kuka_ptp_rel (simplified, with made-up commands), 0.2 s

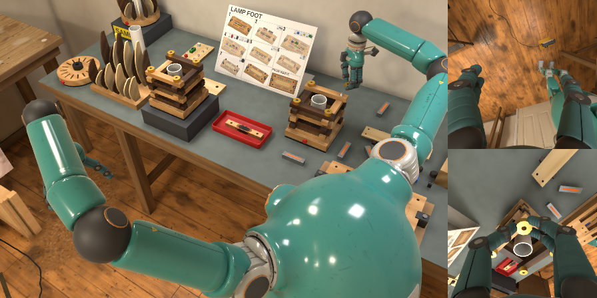R joints 90 96 -70 85 104 -96 -149, 442 -500 218, -1 0 -100, -94 33 0, 15, tips 0 -16 144, 12 15 146, -12 18 146. L joints -6 138 19 77 136 -95 93, 401 457 358, 0 -1 -100, 0 -100 1, 126, tips 0 75 145, 12 -74 147, -12 -74 147. Torso joints 472. Base. Camera -316 449 1112, 60 -34 -73, -53 -84 -5

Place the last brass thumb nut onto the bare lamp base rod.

R: PTP_REL {A1 0.50, A2 -0.89, A3 0.05, A4 2.85, A5 -0.10, A6 0.39, A7 -9.63}
R: GRIP(0.8)
L: PTP_REL {A1 0.15, A2 -0.04, A3 -0.02, A4 0.04, A5 -0.04, A6 -0.05, A7 0.04}
